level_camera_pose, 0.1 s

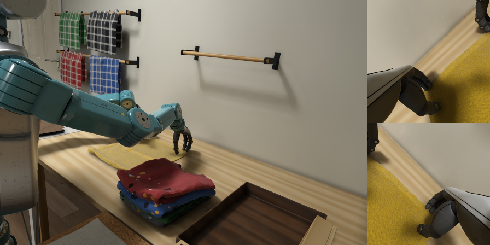R 25 442 1061, 0 100 0, 63 0 78, 41, tips 15 19 124, 22 75 125, 4 75 125. L -161 442 1205, 0 100 0, -63 0 -78, 41, tips 15 -19 124, 21 -75 125, 4 -75 126. Base. Camera 462, 2 28 96, 100 -8 0
R506611515500600500563500578041t500500500i500500500m500500500 L460611551500600500437500422041t500500500i500500500m500500500 B500500500

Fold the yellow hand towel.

R506612516500600500563500578041 L460612551
